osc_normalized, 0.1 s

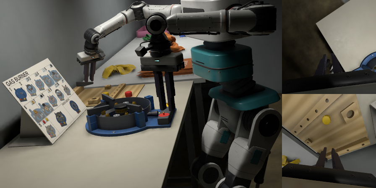R 529 -532 97, 13 -43 -89, 96 29 0, 21. L 450 408 178, 0 0 -100, 61 -79 0, 21. Base. Camera 867 1586 587, -26 -92 -28, -94 31 -14

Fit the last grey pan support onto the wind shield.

[0.021, -0.152, -0.013, -0.011, 0.000, 0.215, 0.67, 0.000, 0.000, 0.000, 0.000, 0.000, 0.000, 0.68, 0.000, 0.000, 0.000]
